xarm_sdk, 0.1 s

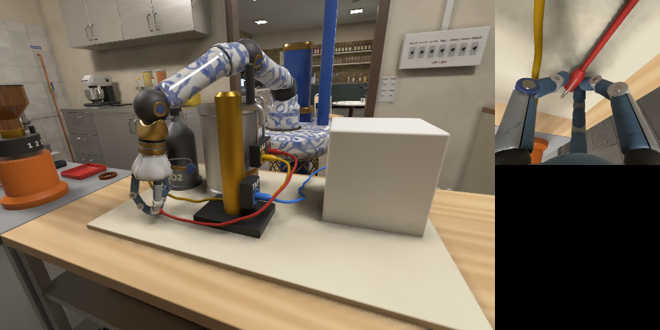R 700 -139 821, 10 -13 -99, 99 5 9, 11, tips 0 -21 147, 6 7 144, -6 7 144. Base. Camera 1049 306 1114, -84 -42 -34, -43 90 -4
arm.set_servo_cartesian([700.4, -139.0, 821.5, 174.7, 7.9, 92.0])
arm.set_gripper_position(63)
arm.move_thumb(0.0, -20.6, 147.3)
arm.move_index(6.4, 7.4, 144.2)
arm.move_middle(-6.3, 6.9, 144.3)
base.move(0.0, 0.0, 0.0)

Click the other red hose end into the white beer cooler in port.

arm.set_servo_cartesian([700.5, -139.0, 819.2, 174.6, 7.9, 92.1])
arm.set_gripper_position(0)
arm.move_thumb(0.0, -7.0, 142.0)
arm.move_index(-1.0, -0.5, 138.8)
arm.move_middle(1.9, -1.4, 138.6)
base.move(-0.1, 0.0, 0.0)
